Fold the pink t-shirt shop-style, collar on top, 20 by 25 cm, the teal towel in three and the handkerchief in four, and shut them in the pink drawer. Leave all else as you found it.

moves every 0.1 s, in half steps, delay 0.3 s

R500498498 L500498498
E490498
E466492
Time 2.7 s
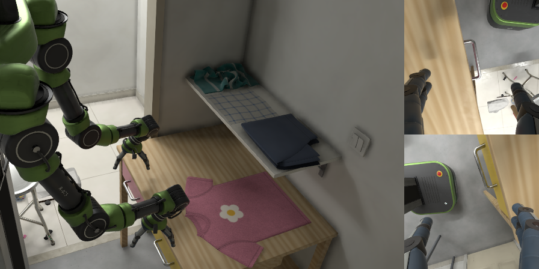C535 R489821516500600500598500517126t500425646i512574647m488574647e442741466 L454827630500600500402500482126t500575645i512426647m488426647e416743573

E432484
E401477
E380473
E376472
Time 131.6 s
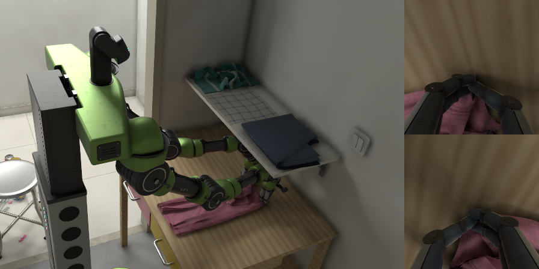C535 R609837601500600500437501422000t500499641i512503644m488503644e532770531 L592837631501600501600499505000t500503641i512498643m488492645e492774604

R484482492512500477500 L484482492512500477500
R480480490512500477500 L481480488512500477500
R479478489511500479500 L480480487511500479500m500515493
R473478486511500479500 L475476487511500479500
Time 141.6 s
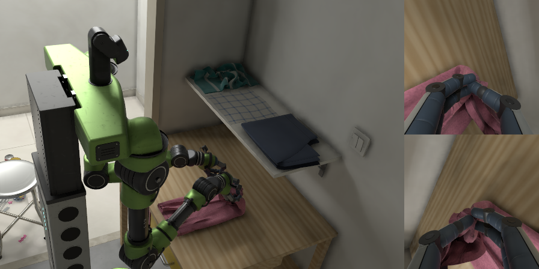C535 R571812579559574531473555421000t500495641i512508645m488507644e478801485 L554812612560574530579440489000t500502642i512498644m488494645e424801583

B499500500
B492500500
B479500500
B465500500
B453500500
B445500501
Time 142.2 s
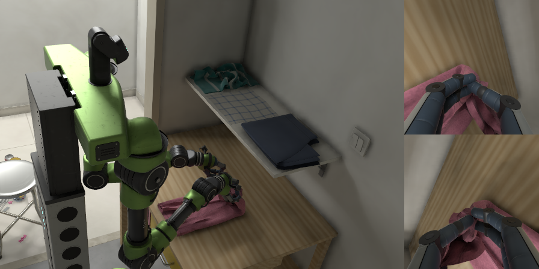C535 R570812579559575531472554421000t500495641i512508645m488507644e477801484 L553813611560574530580441489000t500502642i512498644m488494645e423801582

B441500501
B441500500
B444500500
Ri500486494 B450500501
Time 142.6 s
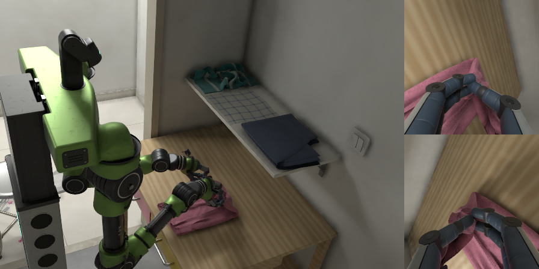C535 R549811569560574531473555421000t500495641i512508645m488507644e460801475 L532812601560574531579440489000t500502642i512498644m488494645e405801574

B460500501
B472500500
B485500500
hold
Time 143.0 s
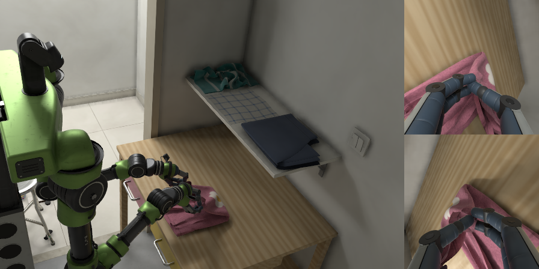C535 R528811558560574531473555421000t500495641i512507645m488508644e438801465 L511812591560574531579440489000t500502642i512498644m488494645e384801562

hold
hold
hold
hold
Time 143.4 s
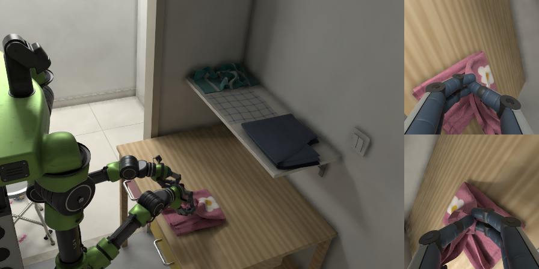C535 R523811556560574531473555421000t500495641i512507645m488508644e431801461 L506812588560574531579440489000t500502642i512498644m488494645e376801559

hold
hold
hold
hold
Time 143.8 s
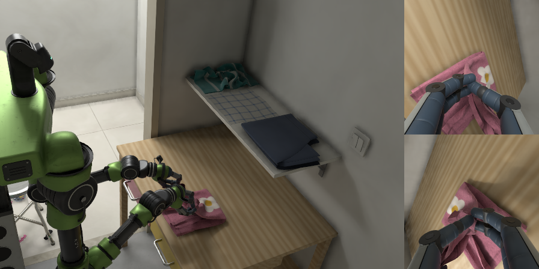C535 R524812556559574531473555421000t500495641i512507645m488508644e431801461 L507812588560574531579440489000t500502642i512498644m488494645e377801559

hold
hold
hold
hold
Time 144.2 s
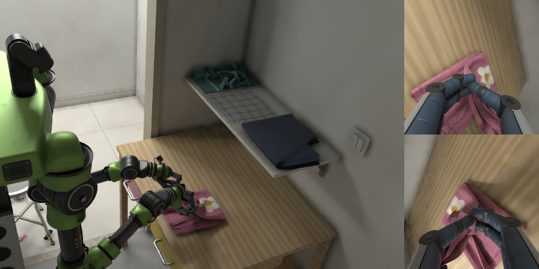C535 R524812556559574531473555421000t500495641i512507645m488508644e431801461 L507812588560574531579440489000t500502642i512498644m488494645e377801559

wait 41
R498504499501500498500 L499504497501500498500
R497510501501498494500 L501510498505502496500
R496514503502498492500 L499514497505502494500
R496516503501498489500 L499514497506502492500
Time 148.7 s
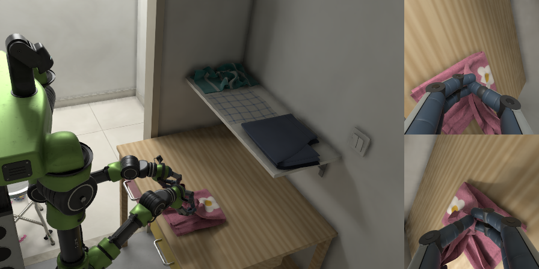C535 R524812556559574531473555421000t500495641i512507645m488508644e431801461 L507812588560574531579440489000t500502642i512498644m488494645e377801559

R496518500501498489500 L499516497506502492500
R494518499501496489500 L500518496506502492500
R494520499504496488500 L498520495507502490500
R493520501504496488500 L496520495507502490500
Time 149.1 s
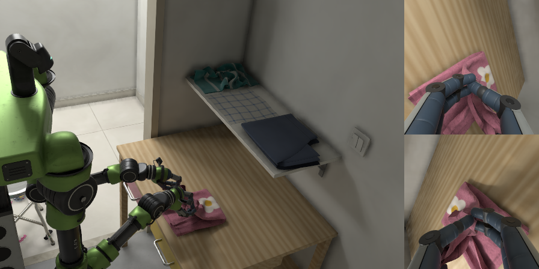C535 R524814556562571532476556421000t500495641i512507645m488508644e430801460 L507814588562571532577438487000t500502642i512498644m488494645e375801559

R492522498502496487500 L494520495507502490500
R490522497502496487500 L494520495508502488500
R490520497503498486500 L492522494508502488500
R489522495503498486500 L489522495508502488500
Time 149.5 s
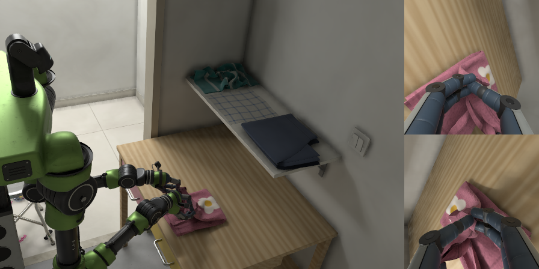C535 R523818556566566534482559421000t500495641i512507645m488508644e428801457 L507818587567566534574435483000t500502642i512498644m488494645e372801558

R488522494503498486500 L489522495509502491500
R488522492503498486500 L488520494509502491500
R486520493505498487500 L487520491507502490500
R485520490502498487500 L484520492508502488500
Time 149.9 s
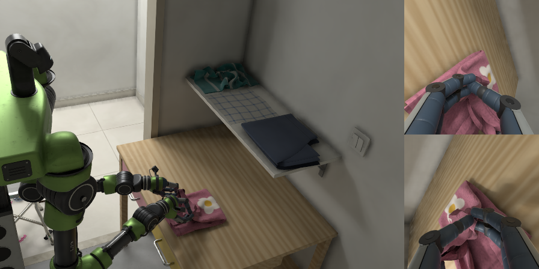C535 R522821556571560536488561422000t500495641i512507645m488507644e426801454 L506822587571560537569431479000t500502642i512498644m488494645e369800558

R485518490502498487500 L483518494508502488500
R485516490502498487500 L481516493507500490500
R483516489504498488500 L481516493507500490500
R484516487504498488500 L481516493507500490500
